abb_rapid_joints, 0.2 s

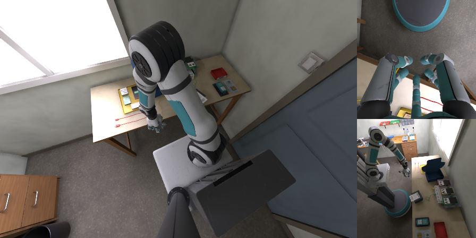R joints -24 30 133 -7 23 -25, 382 132 896, -7 -8 -99, 56 82 -10, 40, tips 0 -28 147, 27 -9 147, 17 23 146, -17 22 147, -27 -9 147. Torso joints 766. Base. Camera -1 159 1692, 42 -21 -89, -44 -90 0
MoveAbsJ [-24.1,29.7,132.5,-6.7,23.1,-25.0], vmax, fine, tool0;
g_MoveTo 40.0;
Set_thumb [0.0,-27.8,146.7];
Set_index [26.9,-8.7,146.5];
Set_middle [16.6,22.9,146.5];
Set_ring [-16.6,22.4,146.6];
Set_little [-26.8,-8.8,146.9];
Set_torso [765.5];
Set_base [0.0,0.0,0.0];

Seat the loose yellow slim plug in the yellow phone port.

MoveAbsJ [-29.4,33.6,129.8,-19.9,27.2,-27.3], vmax, fine, tool0;
g_MoveTo 40.1;
Set_index [26.5,-8.7,146.5];
Set_middle [16.6,22.6,146.4];
Set_ring [-16.7,22.5,146.5];
Set_little [-26.9,-8.9,146.9];
Set_base [0.1,0.0,0.0];
